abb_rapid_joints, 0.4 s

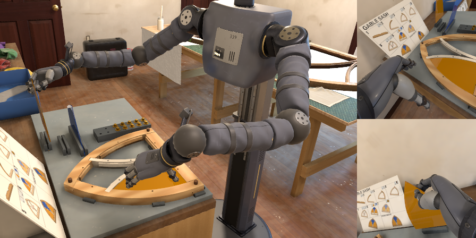R joints 21 49 -6 77 96 -32 19, 663 -425 246, 52 75 -42, 85 -51 14, 0, tips 21 65 112, 22 74 126, 4 73 125, -10 40 66, -21 39 60. L joints 59 35 -47 65 92 -78 -25, 612 197 193, -31 -22 -93, -66 75 4, 96, tips 15 12 123, 21 -106 124, 4 -106 125, -13 -107 122, -28 -104 102. Torso joints 830. Base. Camera 1056 768 761, -60 -65 -47, -75 66 3
T_ROB_R: MoveAbsJ [20.7,49.2,-6.1,76.5,95.9,-31.8,18.9], vmax, fine, tool0;
T_ROB_R: g_MoveTo 0.0;
T_ROB_R: Set_thumb [21.5,65.3,111.9];
T_ROB_R: Set_index [22.3,73.7,126.4];
T_ROB_R: Set_middle [4.3,73.2,125.0];
T_ROB_R: Set_ring [-10.2,39.9,66.3];
T_ROB_R: Set_little [-21.0,39.0,59.9];
T_ROB_L: MoveAbsJ [58.5,35.4,-46.8,65.1,91.6,-77.7,-25.0], vmax, fine, tool0;
T_ROB_L: g_MoveTo 96.0;
T_ROB_L: Set_thumb [15.1,12.0,123.1];
T_ROB_L: Set_index [21.1,-105.7,124.2];
T_ROB_L: Set_middle [4.0,-106.2,125.3];
T_ROB_L: Set_ring [-12.5,-106.9,121.5];
T_ROB_L: Set_little [-28.1,-104.4,102.2];
Set_torso [829.5];
Set_base [0.0,0.0,0.0];

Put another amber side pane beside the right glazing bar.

T_ROB_R: MoveAbsJ [22.3,49.9,-8.0,77.0,94.3,-32.3,22.3], vmax, fine, tool0;
T_ROB_R: Set_thumb [24.2,80.7,98.0];
T_ROB_R: Set_index [21.9,59.6,124.1];
T_ROB_R: Set_middle [4.3,65.1,122.3];
T_ROB_R: Set_ring [-10.5,40.0,65.7];
T_ROB_R: Set_little [-20.6,39.0,59.9];
T_ROB_L: MoveAbsJ [58.5,35.4,-46.8,65.1,91.7,-77.7,-25.1], vmax, fine, tool0;
